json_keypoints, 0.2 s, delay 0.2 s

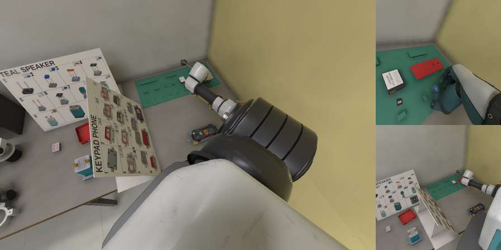R 412 -617 22, 19 1 -98, 8 -100 1, 15, tips 17 26 106, 17 68 108, 7 43 74, -10 40 66, -22 39 59. Base. Head -50 60. Camera 34 -57 684, 32 -38 -87, -76 -64 0
{"arm": {"points": [389.2, -618.1, 139.8, 410.7, -600.2, 21.9, 413.6, -634.7, 22.2], "thumb": [17.5, 25.9, 106.0], "index": [17.4, 68.0, 107.7], "middle": [6.6, 43.1, 73.8], "ring": [-9.8, 40.0, 65.9], "little": [-21.7, 39.4, 59.1]}, "base": [0.0, 0.0, 0.000], "head": [-0.871, 1.046]}

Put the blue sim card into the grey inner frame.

{"arm": {"points": [393.3, -620.8, 139.6, 405.1, -602.4, 20.3, 417.7, -634.7, 21.6], "thumb": [17.4, 25.8, 106.0], "index": [17.5, 68.1, 107.7], "middle": [6.6, 43.2, 73.6], "ring": [-9.8, 40.0, 66.1], "little": [-21.4, 39.4, 58.7]}, "head": [-0.871, 1.045]}
